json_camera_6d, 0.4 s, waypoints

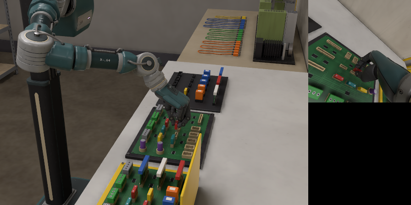R 74 64 1301, 0 90 44, 97 11 -23, 3, tips 15 37 124, 24 55 126, 6 56 125, -10 43 56, -22 42 51. Base. Camera 697, 0 -90 -44
{"arm": {"position": [0.074, 0.064, 1.301], "rotation": [0.253, -0.428, 0.868, 0.967, 0.111, -0.228], "gripper": 0.003, "thumb": [0.015, 0.037, 0.124], "index": [0.024, 0.055, 0.126], "middle": [0.006, 0.056, 0.125], "ring": [-0.010, 0.043, 0.056], "little": [-0.022, 0.042, 0.051]}, "base": [0.000, 0.000, 0.000]}

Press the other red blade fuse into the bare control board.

{"arm": {"position": [0.073, 0.072, 1.299], "rotation": [0.258, -0.426, 0.867, 0.966, 0.111, -0.233], "gripper": 0.000, "thumb": [0.018, 0.060, 0.114], "index": [0.021, 0.041, 0.120], "middle": [0.005, 0.045, 0.120], "ring": [-0.010, 0.044, 0.055], "little": [-0.022, 0.042, 0.051]}, "base": [0.000, 0.000, 0.000]}
